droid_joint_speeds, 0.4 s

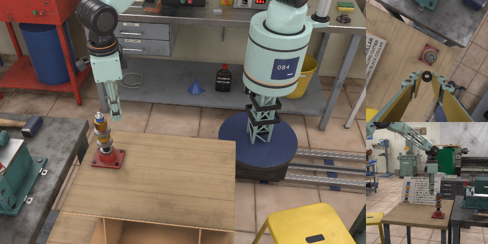R joints 58 50 73 0 58 -151, 524 -796 237, -1 2 -100, -100 -5 1, 31. Torso joints 179. Base. Camera 1429 -724 994, -73 13 -68, 17 99 0

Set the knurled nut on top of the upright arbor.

[0.04, -0.01, -0.21, -0.02, 0.17, -0.41, 0.88, 0.000, 0.000, 0.000, 0.000]
